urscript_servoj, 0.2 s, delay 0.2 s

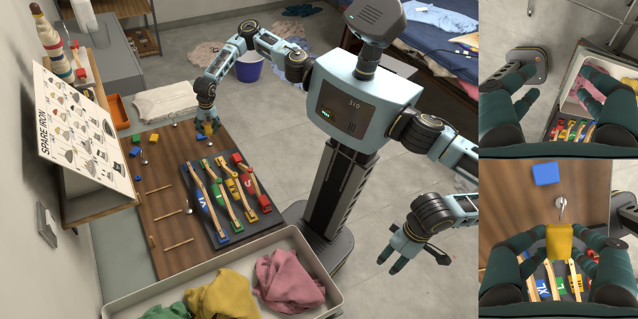R joints 77 102 -95 117 -96 73 46, 329 -460 149, -1 -1 -100, -87 50 0, 27, tips 18 -20 130, 19 23 131, -19 22 131, -19 -21 130. L joints 105 92 -94 123 -85 99 31, 360 379 292, 0 0 -100, 100 0 0, 54, tips 18 35 131, 19 -35 131, -19 -34 131, -19 35 131. Torso joints 791. Base. Camera 922 362 1091, -46 -48 -75, -74 68 2
servoj([1.3412, 1.7722, -1.6599, 2.0366, -1.6821, 1.2775, 0.7988]) # right
rq_move(193) # right
set_thumb([0.018, -0.020, 0.130]) # right
set_index([0.019, 0.023, 0.131]) # right
set_middle([-0.019, 0.022, 0.131]) # right
set_ring([-0.019, -0.021, 0.130]) # right
servoj([1.8258, 1.6072, -1.6404, 2.1479, -1.4756, 1.7331, 0.5442]) # left
rq_move(132) # left
set_thumb([0.018, 0.035, 0.131]) # left
set_index([0.019, -0.035, 0.131]) # left
set_middle([-0.019, -0.034, 0.131]) # left
set_ring([-0.019, 0.035, 0.131]) # left
set_torso([0.791])
set_base([0.000, 0.000, 0.0000])

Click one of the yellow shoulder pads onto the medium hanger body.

servoj([1.2791, 1.5155, -1.6381, 2.1488, -1.7782, 1.2823, 0.9843]) # right
rq_move(226) # right
set_thumb([0.018, 0.005, 0.118]) # right
set_index([0.019, -0.017, 0.109]) # right
set_middle([-0.019, -0.017, 0.109]) # right
set_ring([-0.019, 0.016, 0.109]) # right
servoj([1.8264, 1.6090, -1.6398, 2.1509, -1.4757, 1.7334, 0.5454]) # left
rq_move(131) # left
set_index([0.019, -0.036, 0.131]) # left
set_middle([-0.019, -0.035, 0.131]) # left
set_ring([-0.019, 0.035, 0.130]) # left
set_base([0.000, 0.000, 0.0004])
